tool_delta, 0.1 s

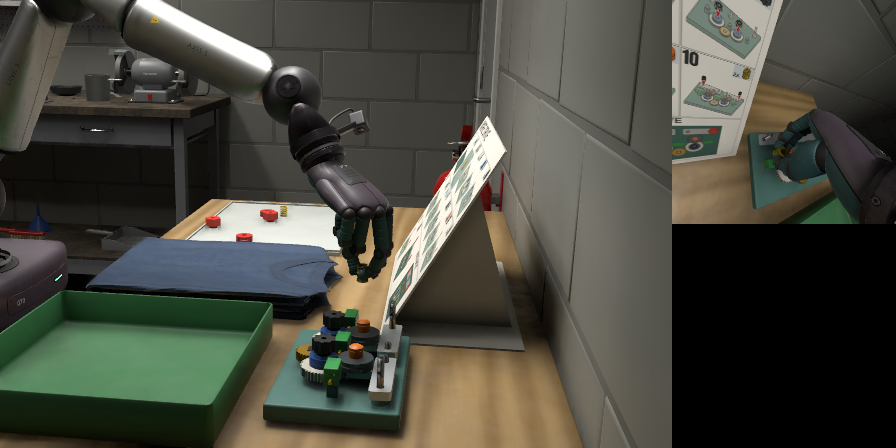R 38 295 985, 0 100 0, 73 0 -68, 7, tips 16 36 124, 23 59 126, 7 58 126, -10 43 56, -22 42 51. Base. Camera 412, 0 24 97, 100 -2 0

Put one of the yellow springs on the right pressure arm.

R443561498500500501493t500509497i499496499m500495498r500499501l501500501 B500500500
